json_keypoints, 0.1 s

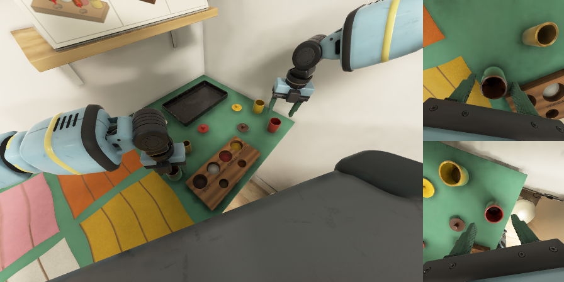R 498 -408 104, 0 0 -100, -52 -86 0, 69. L 423 35 41, 0 -1 -100, -20 -98 1, 69. Base. Head -19 54. Camera 197 -24 480, 55 -19 -81, -32 -95 0
{"right": {"points": [498.9, -408.3, 223.9, 521.5, -370.3, 103.8, 475.3, -446.4, 104.1]}, "left": {"points": [423.3, 35.9, 160.9, 414.5, -8.4, 41.1, 432.4, 78.8, 40.6]}, "base": [0.0, 0.0, 0.000], "head": [-0.330, 0.948]}

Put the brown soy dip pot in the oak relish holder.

{"right": {"points": [498.9, -408.3, 224.0, 521.4, -370.3, 103.8, 475.3, -446.4, 104.1]}, "left": {"points": [423.3, 36.0, 160.9, 415.2, -5.0, 41.1, 431.6, 75.3, 40.6]}, "base": [-0.1, 0.1, 0.000]}
